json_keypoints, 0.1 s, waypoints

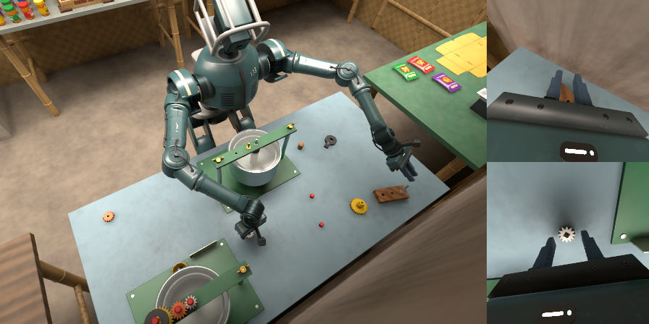R 580 -227 34, -1 0 -100, 8 -100 0, 50. L 754 437 148, 81 27 -51, 32 -95 0, 22. Base. Camera 839 -469 1061, -45 32 -84, 53 85 5
{"right": {"points": [580.4, -227.1, 154.1, 577.1, -192.3, 34.1, 582.6, -261.9, 34.0]}, "left": {"points": [656.1, 404.5, 209.8, 760.5, 417.0, 148.3, 747.1, 457.1, 148.3]}, "base": [0.0, 0.0, 0.000]}

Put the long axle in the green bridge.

{"right": {"points": [580.5, -227.3, 153.9, 577.1, -192.4, 34.0, 582.6, -262.1, 33.9]}, "left": {"points": [667.2, 415.8, 169.2, 771.9, 428.8, 108.2, 758.3, 468.9, 108.1]}, "base": [-0.2, -0.5, -0.001]}
